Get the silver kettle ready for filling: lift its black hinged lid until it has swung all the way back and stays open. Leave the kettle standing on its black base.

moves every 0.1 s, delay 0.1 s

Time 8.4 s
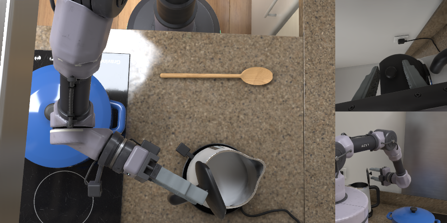C582 R517694236588507452488599493050e476626314

R493500503
R486499507
R475497514
R465496519500500501540
R460496521499500502540
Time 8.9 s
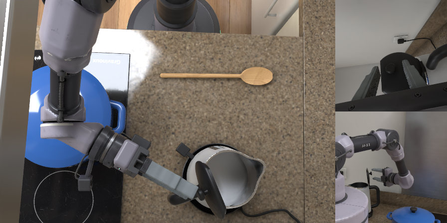C582 R510694240587507452488599493050e472625316

R462496521499499503540
R472497516499499503540
R482498510499499502540
R492499505500499500526
hold
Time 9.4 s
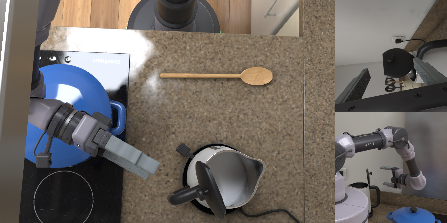C582 R493692249587510451483598491102e461622322

R500500500500500500500
hold
hold
hold
hold
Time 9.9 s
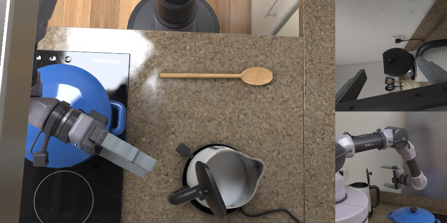C582 R492692250587510452484598491110e461622323

hold
hold
hold
hold
hold
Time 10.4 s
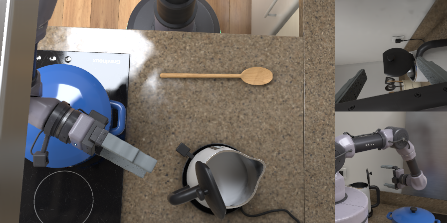C582 R492692250587510452484598491110e461622323

done
